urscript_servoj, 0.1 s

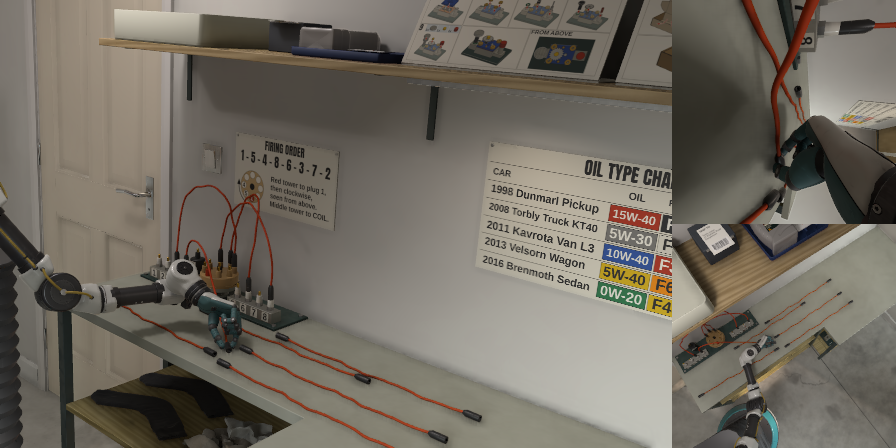R joints 29 21 61 -38 -66 14, 508 -566 813, -35 -68 -65, 89 -46 0, 3, tips 15 34 124, 16 59 125, 6 44 72, -10 40 64, -21 39 57. Torso joints 316. Base. Camera -541 -1994 1595, 68 69 -25, 72 -69 6
servoj([0.5015, 0.3606, 1.0721, -0.6615, -1.1516, 0.2436])
rq_move(248)
set_thumb([0.015, 0.034, 0.124])
set_index([0.016, 0.059, 0.125])
set_middle([0.006, 0.044, 0.072])
set_ring([-0.010, 0.040, 0.064])
set_little([-0.021, 0.039, 0.057])
set_torso([0.316])
set_base([0.000, 0.000, 0.0000])

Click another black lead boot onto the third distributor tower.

servoj([0.5006, 0.3642, 1.0925, -0.6489, -1.1691, 0.2273])
rq_move(255)
set_thumb([0.017, 0.050, 0.119])
set_index([0.019, 0.041, 0.118])
set_middle([0.006, 0.044, 0.069])
set_ring([-0.010, 0.040, 0.061])
set_little([-0.020, 0.039, 0.054])
set_base([0.000, 0.000, 0.0002])
